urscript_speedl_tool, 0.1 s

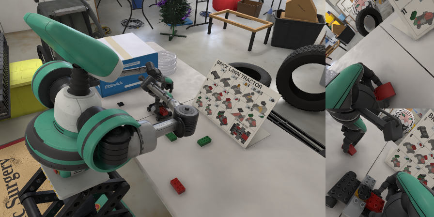R 16 825 1058, -2 100 -1, 84 2 55, 30, tips 15 15 124, 15 77 125, 6 43 71, -10 41 61, -21 39 56. L 37 871 1263, 0 100 -1, -84 0 -54, 17, tips 15 -24 125, 15 -68 126, 6 -43 75, -9 -40 66, -22 -39 60. Base. Camera 1629, 1 62 79, 100 -1 0

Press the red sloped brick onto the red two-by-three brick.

speedl(in_tool([-0.001, -0.002, -0.071, 0.00, 0.00, 0.00]), a=5) # right
rq_move(178) # right
set_thumb([0.000, 0.000, 0.000]) # right
set_index([0.000, 0.000, 0.000]) # right
set_middle([0.000, 0.000, 0.000]) # right
set_ring([0.001, 0.004, 0.013]) # right
set_little([-0.004, -0.002, 0.021]) # right
speedl(in_tool([0.000, 0.000, 0.000, 0.00, 0.00, 0.00]), a=5) # left
rq_move(250) # left
set_thumb([0.009, -0.113, -0.019]) # left
set_index([0.019, 0.116, -0.028]) # left
set_middle([-0.001, 0.000, -0.017]) # left
set_ring([0.000, -0.001, -0.010]) # left
set_little([0.009, 0.000, -0.021]) # left
set_base([0.000, 0.000, 0.00])
